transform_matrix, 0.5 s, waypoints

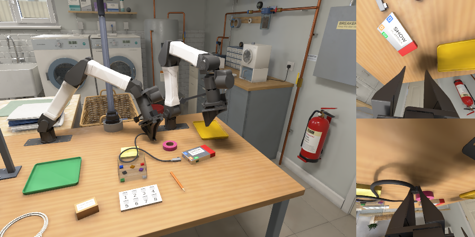R 190 181 23, 47 29 -84, -57 82 -4, 15. L 305 410 132, 16 18 -97, -88 48 -5, 47. Camera 1089 74 523, -88 23 -41, 25 97 1
right matrix: -0.672 -0.575 0.466 0.190 -0.497 0.818 0.291 0.181 -0.548 -0.036 -0.835 0.023; gripper: 0.015
left matrix: -0.453 -0.877 0.158 0.305 -0.860 0.477 0.182 0.410 -0.235 -0.054 -0.971 0.132; gripper: 0.047

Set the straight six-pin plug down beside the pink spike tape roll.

right matrix: -0.684 -0.574 0.451 0.189 -0.491 0.819 0.297 0.182 -0.540 -0.018 -0.842 0.014; gripper: 0.005
left matrix: -0.444 -0.882 0.156 0.305 -0.865 0.468 0.182 0.411 -0.233 -0.054 -0.971 0.132
